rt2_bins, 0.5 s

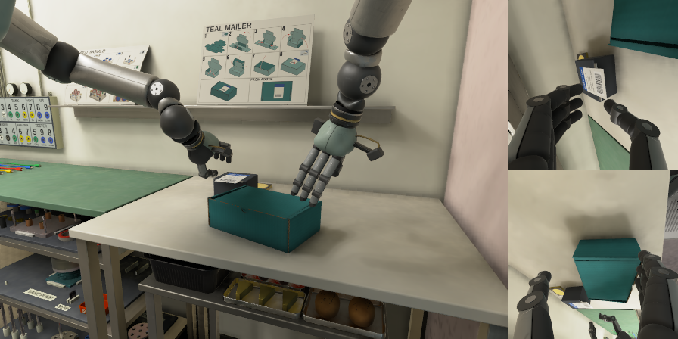R 619 -224 146, 18 34 -92, -98 8 -16, 126, tips 0 -75 145, 23 74 147, 0 74 147, -23 74 147. L 653 116 140, 79 19 -58, -60 9 -79, 32, tips 0 25 145, 23 -23 146, 0 -24 146, -23 -24 146. Base. Camera 0 -472 315, 80 56 -21, 57 -82 0

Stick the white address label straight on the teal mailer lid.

0 128 128 128 128 128 128 0 128 128 128 128 128 128 128 128 128 128 128 128 128 129 123 93 120 152 191 128 128 128 128 128 128 128 128 128 128 128 128 128 128 128
